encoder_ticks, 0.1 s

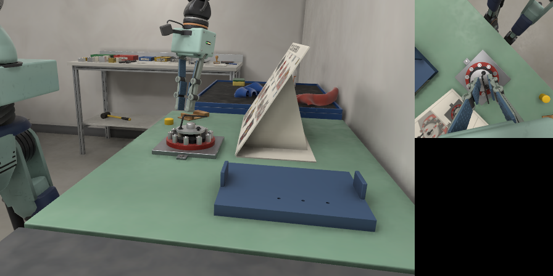R joints -34 35 -8 105 -2 50 -32, 434 179 967, -10 -17 -98, -87 50 0, 22. Torso joints 437. Base. Camera 623 -681 1137, -14 95 -29, 99 15 2
1663,2449,1959,3240,2025,2612,1687,22,437,0,0,2048

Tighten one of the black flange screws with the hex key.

1663,2450,1959,3240,2026,2612,1688,22,437,0,0,2048
